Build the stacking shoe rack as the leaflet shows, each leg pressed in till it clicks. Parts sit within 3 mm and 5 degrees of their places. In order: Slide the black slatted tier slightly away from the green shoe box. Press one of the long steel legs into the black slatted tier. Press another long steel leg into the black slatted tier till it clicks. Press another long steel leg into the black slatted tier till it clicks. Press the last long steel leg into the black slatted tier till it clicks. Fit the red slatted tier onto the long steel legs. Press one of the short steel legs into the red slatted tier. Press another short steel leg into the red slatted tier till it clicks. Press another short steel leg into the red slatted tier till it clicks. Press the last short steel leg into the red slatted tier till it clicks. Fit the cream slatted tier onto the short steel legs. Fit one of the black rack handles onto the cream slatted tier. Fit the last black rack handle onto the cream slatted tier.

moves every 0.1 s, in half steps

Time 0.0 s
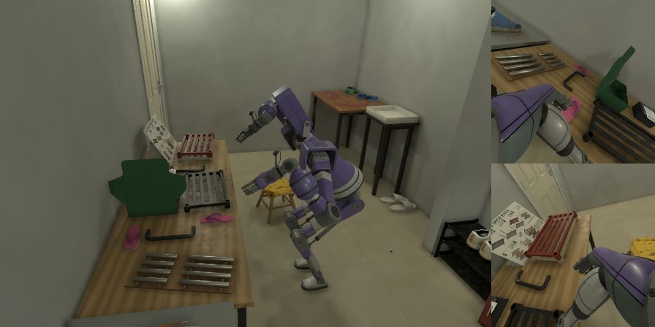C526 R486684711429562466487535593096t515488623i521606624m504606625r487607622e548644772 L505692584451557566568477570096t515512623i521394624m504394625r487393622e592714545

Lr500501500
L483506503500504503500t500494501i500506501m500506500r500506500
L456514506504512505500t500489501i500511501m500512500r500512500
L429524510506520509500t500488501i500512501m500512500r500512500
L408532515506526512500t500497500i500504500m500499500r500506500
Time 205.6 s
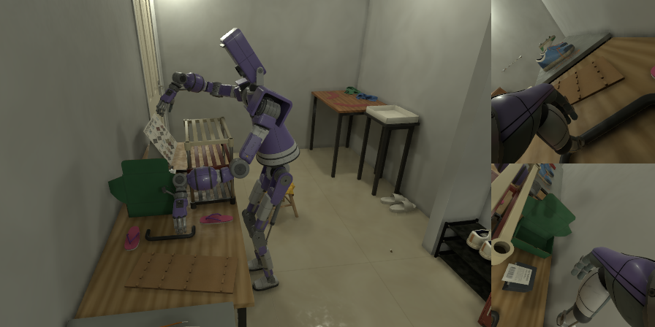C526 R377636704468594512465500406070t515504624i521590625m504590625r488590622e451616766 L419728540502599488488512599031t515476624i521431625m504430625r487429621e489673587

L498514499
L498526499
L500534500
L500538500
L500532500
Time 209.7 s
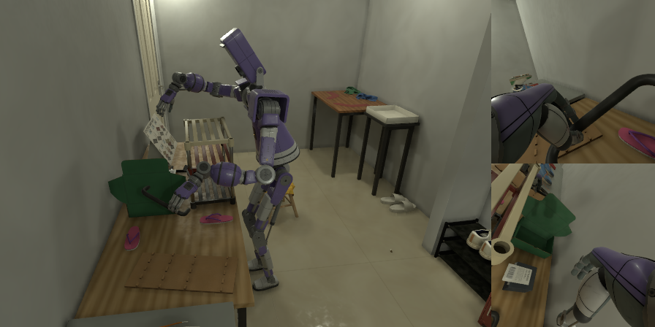C526 R377636704468594512465500406070t515504624i521590625m504590625r488590622e451617766 L415698538449583478519535592014t516469624i521439625m504440624r488442621e521676573

L497438498489524529500
L495438496488526531500
L495440496486526529500e538480475
L495440494487524528500
L494438495489524529500
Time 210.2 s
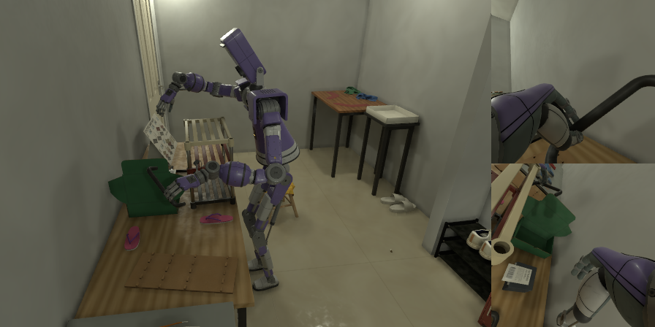C526 R377636704468594512465500406070t515504624i521590625m504590625r488590622e451616766 L413681538425565484528552581014t516469624i522439625m503440625r488442621e532672567

L496440499489526529500
L499442504487526528500
L502442514489526529500
L504446525490528527500
L506446536490528527500
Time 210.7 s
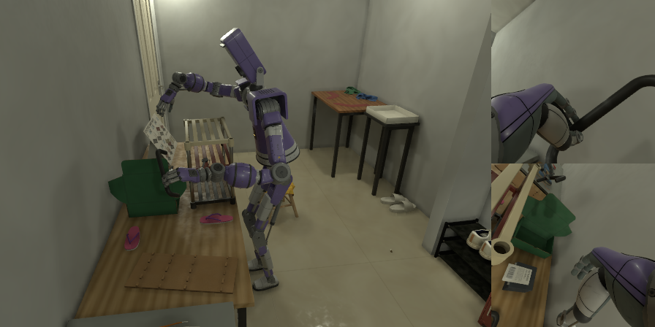C526 R377636704468594512465500406070t515504624i521590625m504590625r488590622e451616766 L412663541409540501531568566014t516469624i522439625m503440625r488442621e536672568

L508448543492530529500
L510448547493530527500
L510448547491530526500
L509448546490530527500
L509448546492530529500
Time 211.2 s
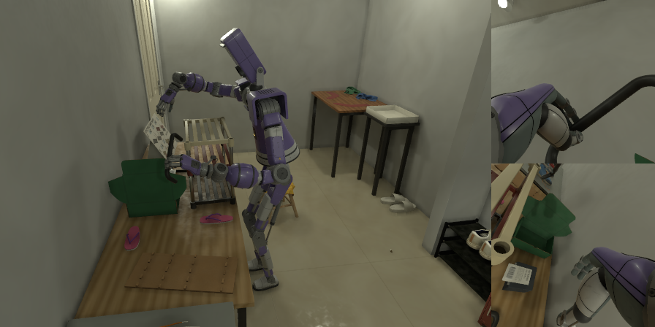C526 R377636704468594512465500406070t515504624i521590625m504590625r488590622e451616766 L415648554405519523528581552014t516469624i522439625m503440625r488442622e535677575

L508450547493530527500e474514518
L508450547491530526500e471512513
L512454548492530524500
L518458547492530524500
L522466548492532521500
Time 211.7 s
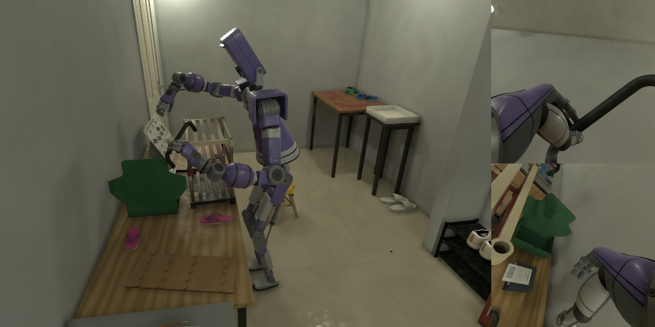C526 R377636704468594512465500406070t515504624i521590625m504590625r488590622e451617766 L418635567412500548521590539014t516469624i522439625m503440625r488442622e529679578

L526474549493534520500
L530478551493536520500
L530480551493536520500
L529480553493536517500
L529480553493534517500t499475490r501505498
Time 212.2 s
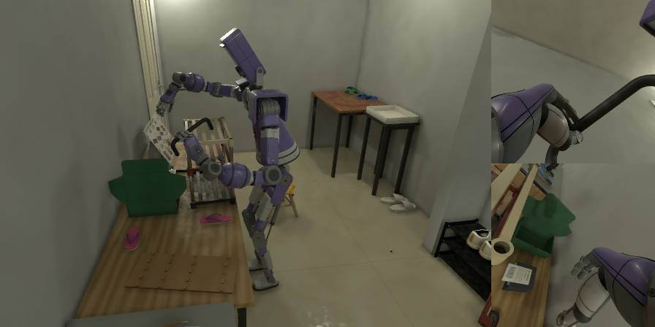C526 R377636704468594512465500406070t515504624i521590625m504590625r488590622e451617766 L425629580430491571515595528014t516469624i522439625m503440625r488441622e525678576

L531478552492534519500
L531480552492534519500e473498500
L530480554494536518500
L527480554494536518500
L529480553493534517500
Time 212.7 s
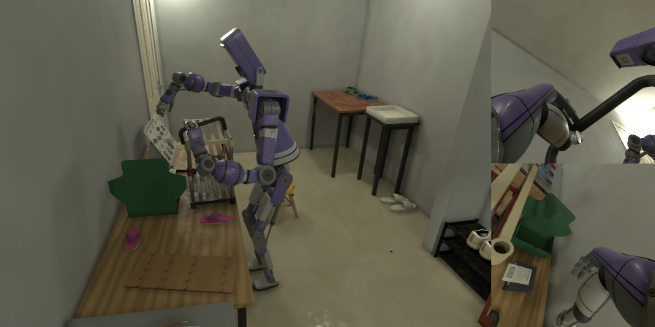C526 R377636704468594512465500406070t515504624i521590625m504590625r488590622e451616766 L436623597461486591505598517014t515469624i522440625m503440625r488441622e518677576

L528482550493534517500
L522498538495526514500
L512516524496516509500
L506516512
hold
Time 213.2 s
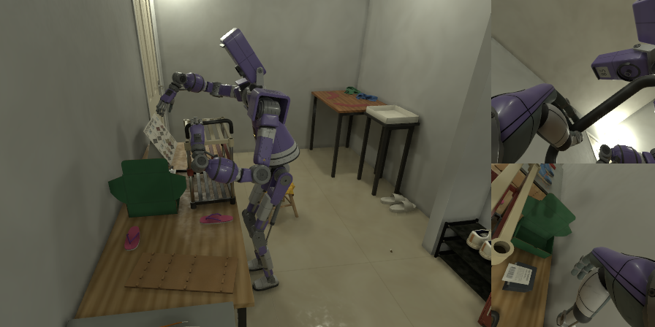C526 R377636704468594512465500406070t515504624i521590625m504590625r488590622e451616766 L441623606481488597497599512014t515469624i522440625m503440625r488441622e513677576

hold
hold
L497508500500500503500
L496514499499500504500
L497518498500500507500
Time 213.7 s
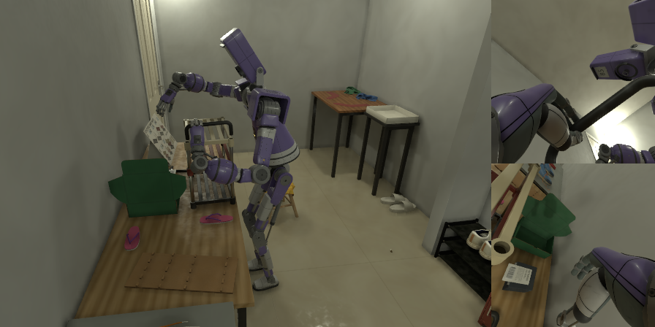C526 R377636704468594512465500406070t515504624i521590625m504590625r488590622e451616766 L441625606481488597495599512014t515469624i522440625m503440625r488441622e513677577

L498516499500500507500
L498516499
L498516499
L498518499
L500516500
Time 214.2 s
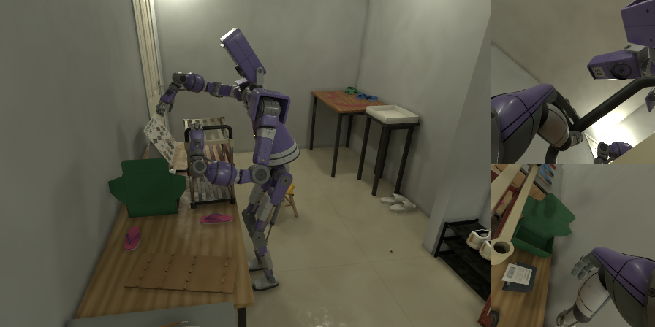C526 R377636704468594512465500406070t515504624i521590625m504590625r488590622e451616766 L440629606482487597493599512014t515469624i522440625m503440625r488441622e512678578

L502510501
hold
L500500500
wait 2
L500506500
L500512500t501475491m501506498
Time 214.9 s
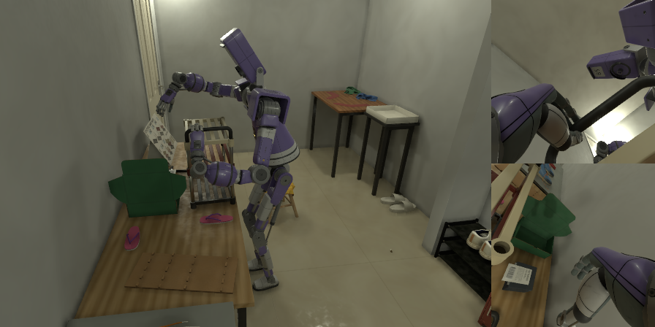C526 R377636704468594512465500406070t515504624i521590625m504590625r488590622e451616766 L441630606482487597493599512014t515469624i522440625m503440625r488441622e512678578

L500516500
L500512500
hold
hold
R490494500494502508500t500502500i500497500m500497500r500498500 Lt500482494i499512496m500505498r500504498
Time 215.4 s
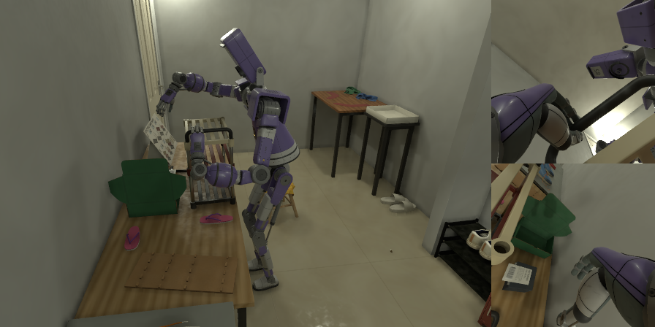C526 R377636704467594511465499406070t515504624i521589625m504589625r488590622e451616766 L441633606482487597492599512014t516468624i522439625m504439626r488441622e513678579

R479488502490506517500t500508500i500491500m500492500r500492500 L498500499t500494498i499504499m500502499r500502499
R472482504484508525500t500511500i500487500m500488500r500489500 Lt500501500i500499500m500499500r500499500
R466478505481508530500t500511500i500488500m500488500r500489500 Lt500501500
R462476505479510532500t500510500i500489500m500488500r500488500 Lt500501500i501498500m500498500r500498500
R462478505479510532500t500510500i500495500m500495500r500495500 L501500496t500502500i500498500m500498500r500497500
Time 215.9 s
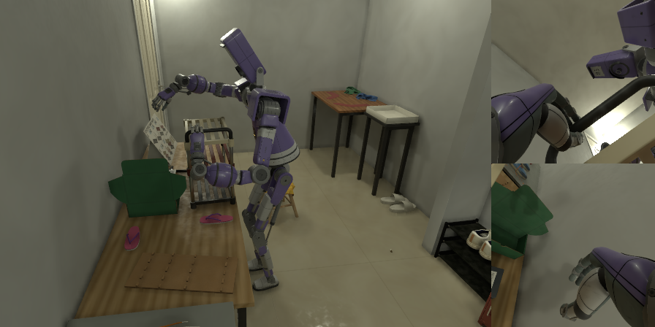C526 R367630704445584500461475411039t515519625i521572625m504573625r488574622e456618770 L440633605482487597493599512019t516471624i522436626m504437626r488439622e512678578

R463478503479510532500t500503500i500496500m500496500r500495500 L506502472t500505500i500495500m500494500r500493500e500496493
R463480503481510533500t500503500m500498500 L509506447497500500500t500507500i500493500m500492500r500490500e501490481
R462480502480510535500t500503499i500497500 L506514430487498501500i500494500e498478462
R462480505479508532500t501514497i500492498m500495499 L497518426477494498500t499502500i499497500e494466446
R468482507481506533500t500504500i500498500m500499500 L489520433468492497500e492458443
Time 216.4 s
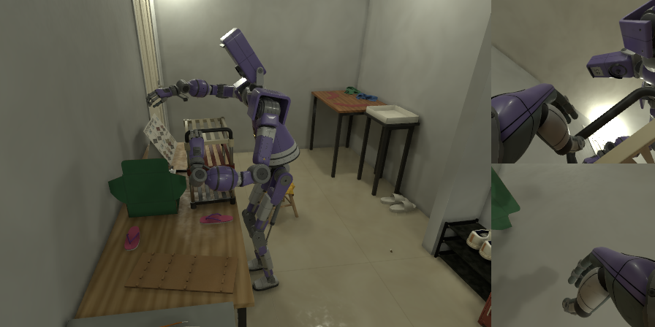C526 R357624705423563492465448422023t515529623i521566624m504568625r488571622e459620772 L441636590479499598493600500033t515477624i521429626m504429626r488429622e512674571

R476486510483502537500t500497500i500502500m500501500 L487520443464492496500e488456445
R488494513487496538500t500493501 L486520451462492497500
R494496518492492539500 L484520451462492497500
R498496516495490538500 L484520451462492497500
R498500516495488538500 L484520451462492497500
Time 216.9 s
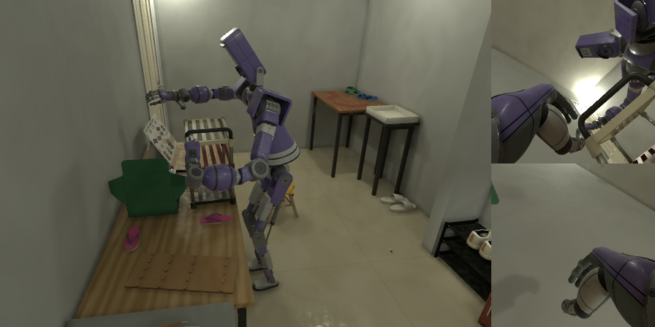C526 R354621709407533482490433426031t515524624i521569625m504570625r488571622e463624773 L437643576472532591497594466033t515477624i521429626m504429626r488428622e509662558

R501510516496486536500 L485520452464492496500
R508528513498484530500 L484520454464492496500
R519560501505484514500 L484520454461490496500
R525590489512484494500 L484520454461490496500
R527602483516486482500 L485520452462492497500
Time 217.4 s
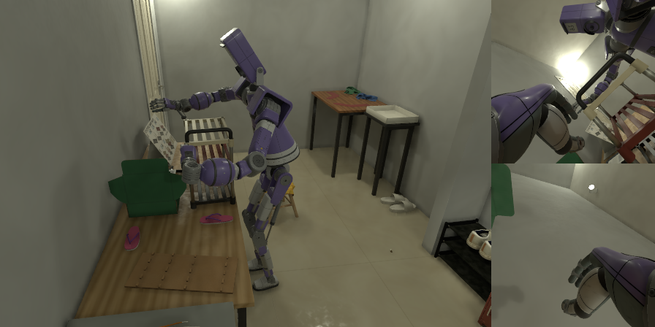C526 R358635709407522470509436424031t515524624i521569625m504570625r488571622e464626774 L432649563467561572504577437033t515477624i521429626m504429626r488428622e506651550

R528604481518488476500 L484520454462492497500
R528606481519490474500 L482522453462492497500
R528602481519490474500 L483522455462490497500
R530606479519488474500 L484522454462490497500
R528604481517488473500 L483522455462492497500
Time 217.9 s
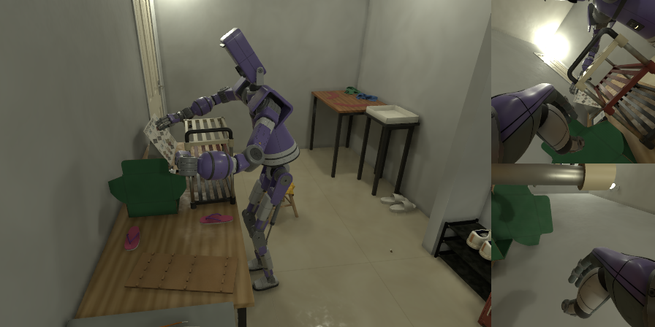C526 R366664703418547467504448415031t515524624i521569625m504570625r488571622e464627773 L428656550465582545511552415033t515477624i521429626m504429626r488428622e503642546

R527602483517490473500 L483522455464492496500
R530604482518488471500 L483524455462492497500
R533592492518488468500 L484524457462492497500
R537580500516488467500 L483524455462490497500
R540568509517490466500 L483524455462490497500
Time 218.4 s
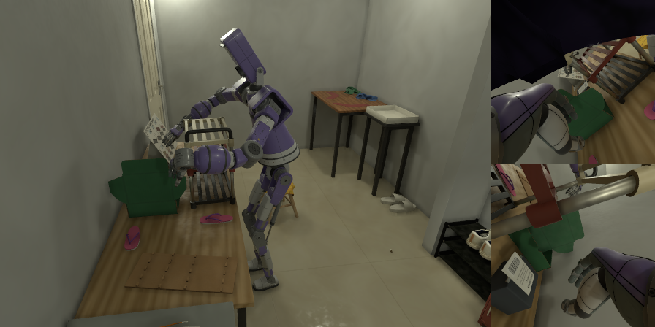C526 R375690701439572469501461408031t515524624i521569625m504570625r488571622e459627770 L423663537465593512520520404033t515477624i521429626m504429626r488428622e501636544

R539558514516490465500 L483524458465492497500
R539554518516490465500 L486518465470494498500
R539556518514490463500e473482486 L490514473477494498500
R540556517514490463500 L495508486
R538554515516490465500
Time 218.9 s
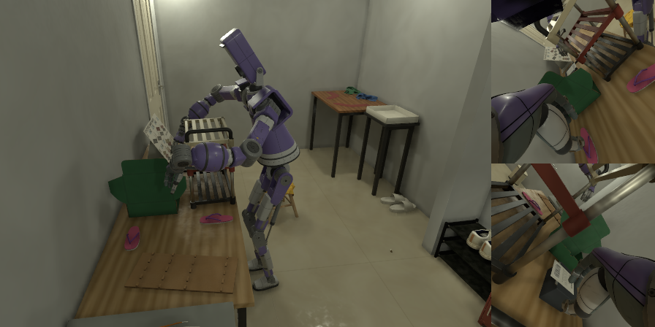C526 R387705706468592476499474403031t515524624i521569625m504570625r488571622e453623767 L421667529467594492524500403033t515477624i521429626m504429626r488428622e501634543

R538556515516490465500
R538558515516490465500 L500500500
R538564515516490465500
R535570513513490468500
R523570509508494479500
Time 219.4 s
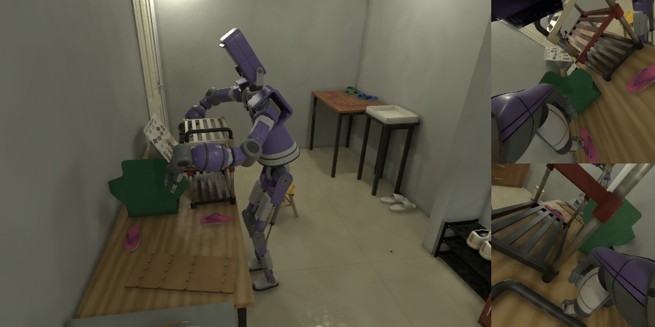C526 R398722710499599487502487401031t515524624i521569625m504570625r488571622e445627758 L421667529467594492524500403033t515477624i521429626m504429626r488428622e501634543

R508562503
R501536498
R501514498502500501500
hold
R500500500
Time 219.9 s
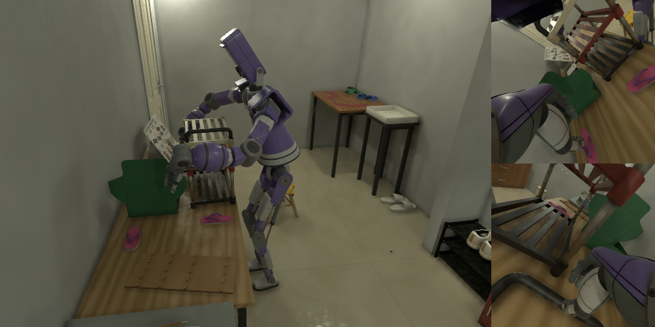C526 R398729710500599488502488401031t515524624i521569625m504570625r488571622e444632754 L421667529467594492524500403033t515477624i521429626m504429626r488428622e501634543

R499502502
R499512502
R500526500
R501534498
R500536500
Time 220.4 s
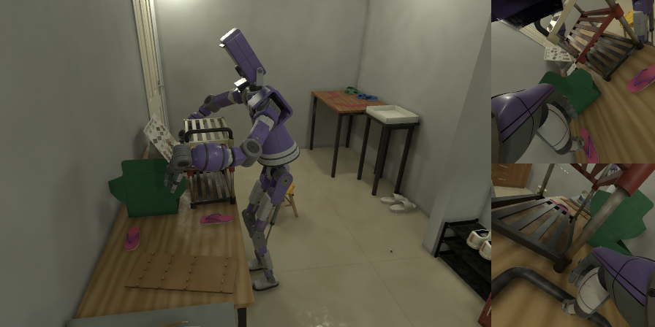C526 R398734711500599488502488401031t515524624i521569625m504570625r488571622e443636751 L421667529467594492524500403033t515477624i521429626m504429626r488428622e501634543

R500532500
R500524500
hold
R500504500
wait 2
Rt499504500i500497500m500495500r500494500
